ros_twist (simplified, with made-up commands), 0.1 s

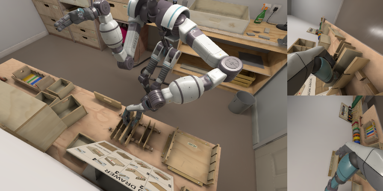R 731 -37 538, 72 69 8, 67 -67 -32, 119, tips 21 -14 152, 30 130 154, 6 130 155. L 740 418 68, 54 19 -82, -33 94 0, 6, tips 22 -45 153, 30 -71 154, 6 -72 154. Base. Camera 982 757 849, -46 -44 -77, -71 70 3

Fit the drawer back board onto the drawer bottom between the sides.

right_twist: {linear: {x: 0.000, y: 0.000, z: 0.000}, angular: {x: 0.00, y: 0.00, z: 0.00}}
right_gripper: {position: 0.119}
right_thumb: {thumb_x: 0.000, thumb_y: 0.000, thumb_z: 0.000}
right_index: {index_x: 0.000, index_y: 0.000, index_z: 0.000}
right_middle: {middle_x: 0.000, middle_y: 0.000, middle_z: 0.000}
left_twist: {linear: {x: 0.001, y: 0.000, z: 0.104}, angular: {x: 0.00, y: 0.00, z: 0.00}}
left_gripper: {position: 0.000}
left_thumb: {thumb_x: 0.000, thumb_y: 0.000, thumb_z: 0.000}
left_index: {index_x: 0.000, index_y: 0.000, index_z: 0.000}
left_middle: {middle_x: 0.000, middle_y: 0.000, middle_z: 0.000}
cmd_vel: {linear: {x: 0.000, y: 0.000}, angular: {z: 0.00}}
